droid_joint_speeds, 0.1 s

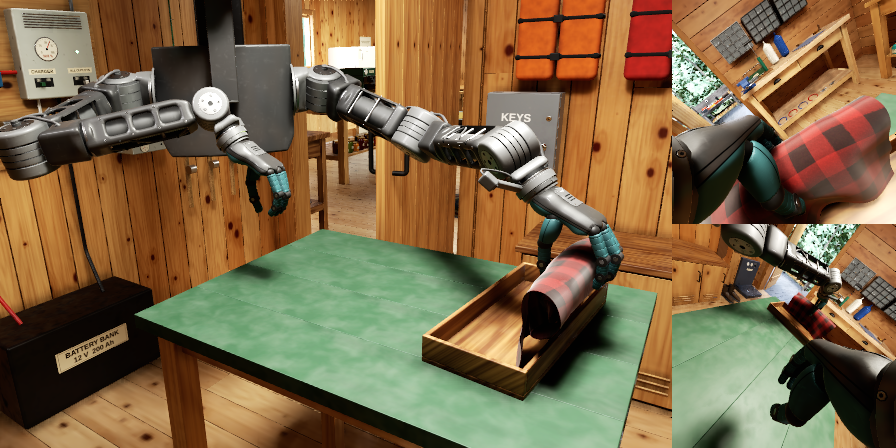R joints 74 28 -79 125 -124 71 -139, 386 67 163, 1 1 -100, 58 82 1, 31, tips 15 24 124, 21 70 125, 4 70 125, -12 70 122. L joints 66 35 -45 45 26 -62 44, 766 504 120, 10 7 -99, -79 -61 -12, 61, tips 16 -2 124, 21 -78 126, 4 -78 125, -12 -79 121. Torso joints 320. Base. Camera 1425 10 446, -94 18 -30, 19 98 -3

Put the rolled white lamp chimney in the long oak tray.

[0.00, 0.01, 0.00, 0.00, 0.00, 0.00, 0.00, 0.68, 0.000, 0.000, 0.000, 0.000, 0.000, 0.000, 0.000, 0.000, 0.000, 0.000, 0.000, 0.000, -0.29, 0.12, -0.02, 0.33, -0.01, -0.02, 0.23, 0.52, 0.000, 0.000, 0.000, 0.000, 0.000, 0.000, 0.000, 0.000, 0.000, 0.000, 0.000, 0.000, 0.001, 0.000, 0.000, 0.00]
